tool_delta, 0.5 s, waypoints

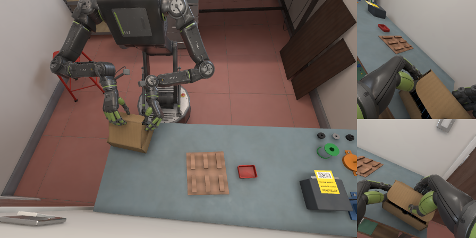R -299 664 364, 28 92 -28, -10 -26 -96, 46, tips 15 16 124, 21 77 125, 4 77 125, -13 78 122, -27 79 110. L -209 715 332, -54 42 -73, -81 -4 58, 1, tips 14 -35 124, 24 -51 126, 6 -50 124, -10 -42 58, -22 -41 53. Base. Camera 813, -7 88 46, 100 8 0

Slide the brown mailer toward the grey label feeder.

R498499507500500500499t500500500i501500500m500500500l500500500 L500500501500500500499t502491498i499505499m500501500r500500501l501500499 B500500500
